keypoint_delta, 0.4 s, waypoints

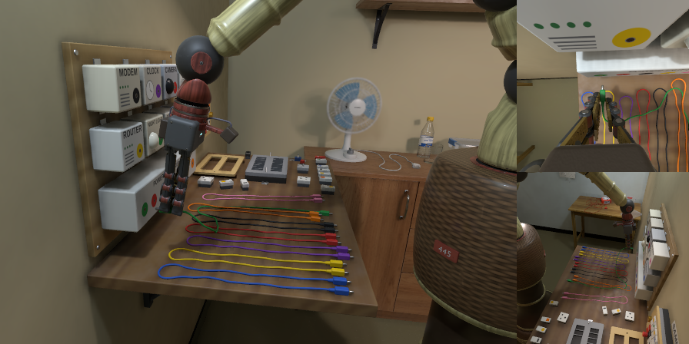R -157 276 631, -20 98 3, 10 -1 99, 11. Base. Camera 405, 1 31 95, 100 -4 0

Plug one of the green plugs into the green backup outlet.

R490504500499499508496500487 B500500500
